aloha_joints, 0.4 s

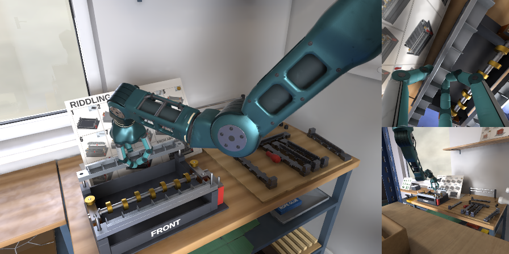R joints -53 30 70 -29 -67 -145, 445 375 118, 9 -9 -99, -94 -34 -5, 18, tips 0 -36 152, 8 5 146, -6 4 152. Torso joints 780. Base. Camera -205 324 562, 87 -15 -46, -18 -98 -1
[-0.929, 0.515, 1.223, -0.509, -1.165, -2.535, 0.12, 0.000, -0.036, 0.152, 0.008, 0.005, 0.146, -0.006, 0.004, 0.152, 0.780, 0.000, 0.000, 0.000]

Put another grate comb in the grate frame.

[-0.934, 0.501, 1.239, -0.525, -1.157, -2.526, 0.02, 0.000, -0.001, 0.136, 0.011, -0.009, 0.144, 0.010, -0.020, 0.134, 0.781, 0.000, 0.000, -0.001]
